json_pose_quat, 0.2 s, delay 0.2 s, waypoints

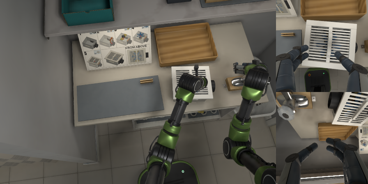R 599 -406 1123, 62 -1 -79, 0 100 0, 22, tips 0 -20 145, 12 19 146, -12 19 146. L 609 -174 1014, 40 -3 -92, -20 -98 -6, 69, tips 0 43 146, 12 -44 147, -12 -44 147. Base. Camera 235 188 2099, 33 -6 -94, -23 -97 -1
{"right": {"position": [0.599, -0.406, 1.123], "rotation": [0.325, 0.001, 0.946, -0.002], "gripper": 0.022, "thumb": [0.000, -0.020, 0.145], "index": [0.012, 0.019, 0.146], "middle": [-0.012, 0.019, 0.146]}, "left": {"position": [0.609, -0.174, 1.014], "rotation": [0.007, -0.973, 0.107, -0.205], "gripper": 0.069, "thumb": [0.000, 0.043, 0.146], "index": [0.012, -0.044, 0.147], "middle": [-0.012, -0.044, 0.147]}, "base": [0.000, 0.000, 0.000]}

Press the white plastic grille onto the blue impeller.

{"right": {"position": [0.600, -0.407, 1.122], "rotation": [0.323, 0.004, 0.946, -0.001], "gripper": 0.021, "thumb": [0.000, -0.019, 0.145], "middle": [-0.012, 0.018, 0.146]}, "left": {"position": [0.588, -0.129, 1.036], "rotation": [-0.034, -0.933, 0.103, -0.342], "gripper": 0.079, "thumb": [0.000, 0.048, 0.145], "index": [0.012, -0.048, 0.147], "middle": [-0.012, -0.049, 0.147]}}
